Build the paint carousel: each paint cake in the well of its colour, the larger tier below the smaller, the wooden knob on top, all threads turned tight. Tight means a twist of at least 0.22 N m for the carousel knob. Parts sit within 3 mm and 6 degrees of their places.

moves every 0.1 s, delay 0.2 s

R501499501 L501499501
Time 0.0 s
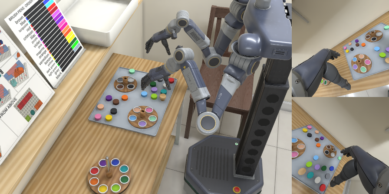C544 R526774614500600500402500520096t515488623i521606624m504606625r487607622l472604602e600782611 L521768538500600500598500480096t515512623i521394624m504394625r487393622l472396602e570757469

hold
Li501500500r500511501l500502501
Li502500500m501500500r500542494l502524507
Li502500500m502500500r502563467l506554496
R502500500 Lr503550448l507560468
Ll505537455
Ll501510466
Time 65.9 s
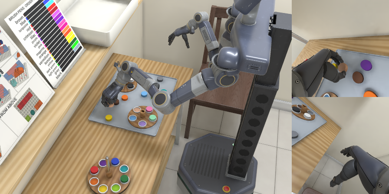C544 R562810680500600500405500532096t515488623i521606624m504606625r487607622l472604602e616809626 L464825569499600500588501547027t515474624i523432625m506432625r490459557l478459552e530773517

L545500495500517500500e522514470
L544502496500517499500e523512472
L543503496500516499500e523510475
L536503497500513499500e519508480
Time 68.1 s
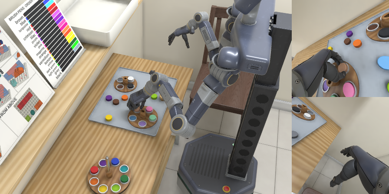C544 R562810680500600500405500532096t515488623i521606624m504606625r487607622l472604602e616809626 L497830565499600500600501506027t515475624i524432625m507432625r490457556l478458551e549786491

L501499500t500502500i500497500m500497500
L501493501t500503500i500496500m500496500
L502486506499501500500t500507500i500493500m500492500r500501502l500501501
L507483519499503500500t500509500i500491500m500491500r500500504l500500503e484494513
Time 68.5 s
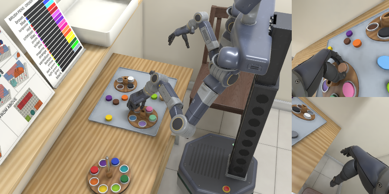C544 R562810680500600500405500532096t515488623i521606624m504606625r487607622l472604602e616809626 L497831565500600500600500506032t515477624i523430625m507430625r490457556l478458551e550786491

L511483532500504500500r500501504l500501504e480494522
L513488541500505500500r500503504l501503504e480496530
L515495545500506500500m499499500r500502504l501502505e482498535
L514501545500505500500r500502503e486499536
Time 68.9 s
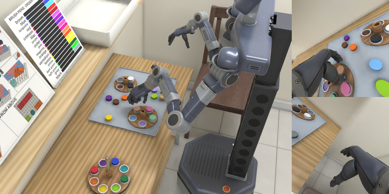C544 R562810680500600500405500532096t515488623i521606624m504606625r487607622l472604602e616809626 L500824573500600500600500503049t515485624i524421625m507421626r490458560l478459554e544784497

L513505541500504500500r500500502e490499533
L510508528501503500500r500500502l500500501e495500522
L505510514501502500500
L502508505r500500502
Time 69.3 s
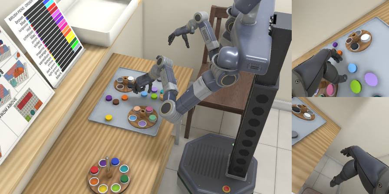C544 R562810681500600500405500532096t515488623i521606624m504606625r487607622l472604602e616809626 L506824592500600499600500495051t515486624i524420625m506420626r490461564l478461559e538783513

L501505501l501500501
hold
L501500499
hold
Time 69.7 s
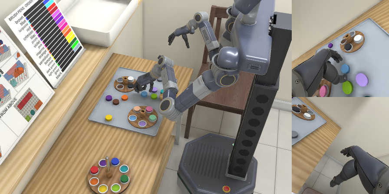C544 R562810680500600500405500532096t515488623i521606624m504606625r487607622l472604602e616809626 L507828596500600500600500493051t515486624i524420625m506420626r490460566l478461559e538784516

hold
L501507499t500496500i500504500m500505500
L501513499t500488500i500512500m500512500
L501512499t500488500i500512500m500512500
L500507500t500499500i500501500m500501500
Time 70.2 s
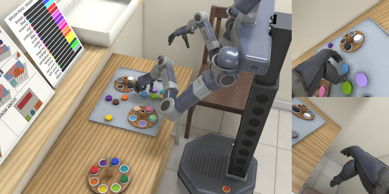C544 R562810680500600500405500532096t515488623i521606624m504606625r487607622l472604602e616809626 L507829596500600500600500493050t515486624i524421625m506421626r490460566l479461560e538785515

Lt501494499i500502500m500503499r500499499l500500499
Lt501489498i500505499m500505498r500500497l500500497
Lt501486497i499508499m500508498r500500497l501500497
Lt501489497r500500497
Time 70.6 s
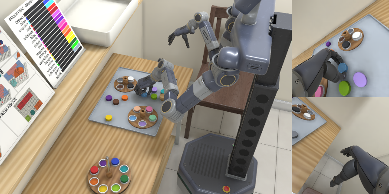C544 R562810680500600500405500532096t515488623i521606624m504606625r487607622l472604602e616809626 L507833596500600500600500493033t515477624i524429626m506429625r490460566l479461560e539786515

L501493499t501488497i499507498m500507498r500500497l501499497
L500485496500502500500r500500497
L496476486500506500500r500500497l500500498e495491483
L493471476500510500500i499506499r500500497l500500498e496487470
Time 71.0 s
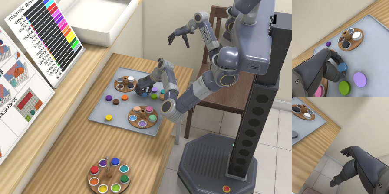C544 R562810680500600500405500532096t515488623i521606624m504606625r487607622l472604602e616809626 L507832596500600500600500493027t515474624i523431625m506432625r490460562l479461556e539786515

L490476465500512500500e504489459
L487485457500513500500r500499498l500499498e512490451
L486492454500514500500e518490450
L486497454500514500500e522489452
